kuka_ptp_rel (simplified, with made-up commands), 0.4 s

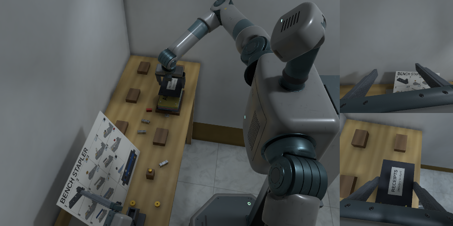R joints 43 80 -72 118 -125 86 -36, 388 -570 100, -7 -36 -93, -98 18 0, 113. L joints 17 48 -4 128 -123 54 34, 641 280 386, 82 -49 -30, -34 -83 43, 128. Torso joints 828. Base. Camera 369 611 1203, 2 -66 -75, -100 -2 -1

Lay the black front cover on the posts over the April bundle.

R: PTP_REL {A1 -0.29, A2 -2.49, A3 0.09, A4 0.76, A5 -0.87, A6 1.97, A7 2.40}
R: GRIP(109.0)
L: PTP_REL {A1 -0.05, A2 0.01, A3 0.05, A4 0.08, A5 -0.02, A6 0.01, A7 0.04}
